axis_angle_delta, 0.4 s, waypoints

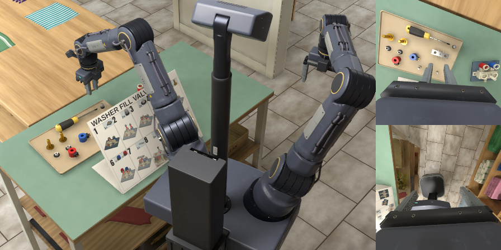R 418 -152 364, 0 0 -100, 0 -100 0, 110. L 176 676 187, 4 12 -99, 100 -4 3, 28. Base. Camera -909 -441 1383, 62 39 -68, 51 -86 -2

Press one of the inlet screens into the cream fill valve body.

right position: 0.0 0.0 0.0
left position: 5.6 3.0 -6.7; rotation: -0.29 0.00 0.96 16.9
base: 0.0 0.0 0.0
